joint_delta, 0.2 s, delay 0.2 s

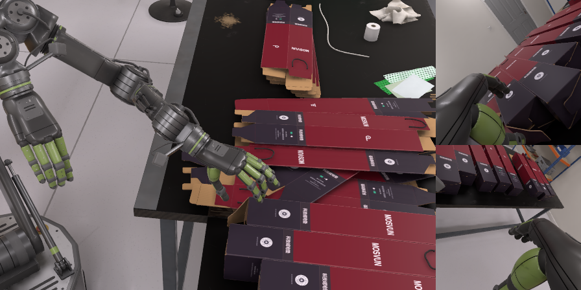R joints 111 5 -88 89 -106 90 -97, 489 77 1054, 0 0 -100, 100 0 0, 96, tips 15 -12 123, 21 106 124, 4 106 125, -13 107 122, -28 104 102. L joints 44 40 -28 83 7 -62 47, 668 410 891, 39 19 -90, -81 -39 -43, 73, tips 15 -8 124, 21 -96 125, 4 -96 125, -15 -127 112, -33 -115 95. Torso joints 351. Camera 1267 -191 1768, -57 50 -65, 64 77 4

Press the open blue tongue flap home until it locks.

L480486499470466539522501t500500500i500500500m500500500r500500500l499499499
